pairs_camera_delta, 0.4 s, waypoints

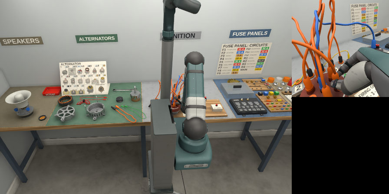R 245 41 1501, -45 17 88, 75 -47 47, 2, tips 16 34 124, 17 58 125, 7 45 63. Base. Camera 1895, -2 -81 -58

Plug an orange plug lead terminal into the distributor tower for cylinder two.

position x=+0 y=+3 z=+2 rotation rx=-0.4 ry=+0.4 rz=+0.0 grip=-2 thumb thumb_x=+3 thumb_y=+32 thumb_z=-15 index index_x=+5 index_y=-31 index_z=-17 middle middle_x=+0 middle_y=+0 middle_z=+0 | base forward=+0 left=+0 turn_left=+0.0
